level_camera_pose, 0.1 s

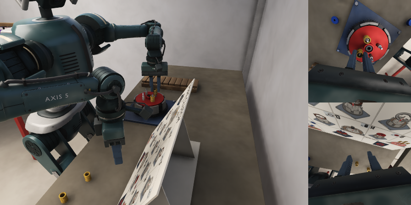R -110 394 391, -1 100 0, 19 0 -98, 45. L -7 417 806, 0 100 0, -100 0 4, 19. Base. Camera 531, -2 52 85, 100 3 0
R473599348499600500519500402045 L498604451500600500400500504019 B500500500

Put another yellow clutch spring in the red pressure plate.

L498606451500600500400500504001
